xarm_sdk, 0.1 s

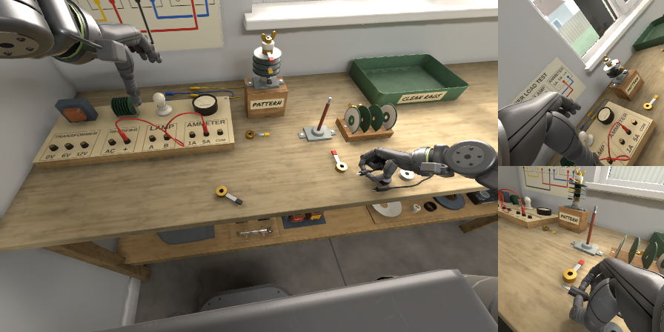R 382 -361 24, -7 50 -86, 99 13 0, 1, tips 15 28 90, 16 47 91, 5 36 54, -8 34 49, -17 33 44. L 487 118 281, 23 -7 -97, -92 29 -24, 81, tips 13 10 103, 18 -89 104, 3 -90 105, -11 -90 102, -24 -88 86. Base. Camera 124 -12 484, 58 -9 -81, -15 -99 0
right.set_servo_cartesian([382.5, -360.5, 24.2, -179.9, -30.2, 97.4])
right.set_gripper_position(12)
right.move_thumb(14.8, 28.2, 90.0)
right.move_index(15.6, 47.4, 91.3)
right.move_middle(5.2, 36.4, 54.1)
right.move_ring(-7.8, 33.6, 49.3)
right.move_little(-17.5, 33.1, 44.2)
left.set_servo_cartesian([486.6, 117.6, 281.0, -165.9, 0.4, -107.6])
left.set_gripper_position(850)
left.move_thumb(12.6, 10.3, 103.3)
left.move_index(17.7, -89.0, 104.3)
left.move_middle(3.3, -89.5, 105.2)
left.move_ring(-10.5, -90.1, 102.1)
left.move_little(-23.7, -87.9, 85.7)
base.move(0.0, 0.0, 0.0)

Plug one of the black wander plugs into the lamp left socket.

right.set_servo_cartesian([382.5, -360.1, 49.1, -179.9, -30.3, 97.4])
right.set_gripper_position(0)
right.move_thumb(17.4, 46.8, 78.4)
right.move_index(19.9, 29.4, 77.7)
right.move_middle(5.2, 37.4, 53.2)
right.move_ring(-8.3, 34.2, 48.1)
right.move_little(-17.3, 33.6, 43.5)
left.set_servo_cartesian([486.6, 117.8, 281.1, -165.9, 0.3, -107.6])
base.move(0.0, -0.1, 0.0)
